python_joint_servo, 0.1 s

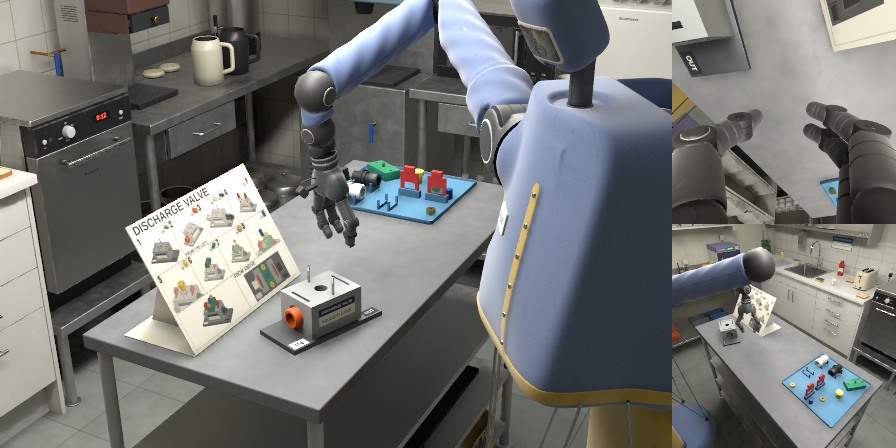R joints 2 109 -12 134 -80 11 -161, 378 -574 128, -18 -5 -98, 39 -92 -2, 52, tips 0 -38 176, 15 37 178, -15 37 178. Torso joints 746. Base. Camera 615 1387 1025, -10 -91 -40, -99 12 -2
arm.servo_j([0.028, 1.901, -0.209, 2.347, -1.390, 0.193, -2.812])
arm.gripper.move(0.052)
arm.move_thumb(0.000, -0.038, 0.176)
arm.move_index(0.015, 0.037, 0.178)
arm.move_middle(-0.015, 0.037, 0.178)
torso.move(0.746)
base.move(0.000, 0.000, 0.000)

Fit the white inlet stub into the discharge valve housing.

arm.servo_j([0.126, 1.992, -0.402, 2.315, -1.279, 0.200, -2.846])
